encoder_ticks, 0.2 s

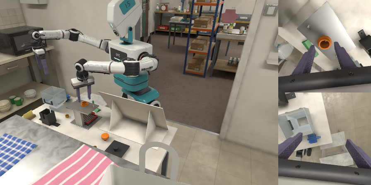R joints 117 40 -113 55 -71 98 -168, 571 -378 277, 0 0 -100, 0 -100 0, 128. L joints 105 28 -101 93 -69 74 144, 468 50 181, -3 -24 -97, 99 -13 0, 56. Torso joints 318. Base. Camera 889 1083 810, -57 -66 -48, -76 66 0
3377,2499,768,2673,1244,3160,142,128,3245,2368,895,3109,1266,2887,3689,56,318,0,0,2048

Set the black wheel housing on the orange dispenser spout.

3367,2508,786,2742,1238,3101,167,104,3261,2372,906,3073,1285,2926,3656,56,318,0,0,2048
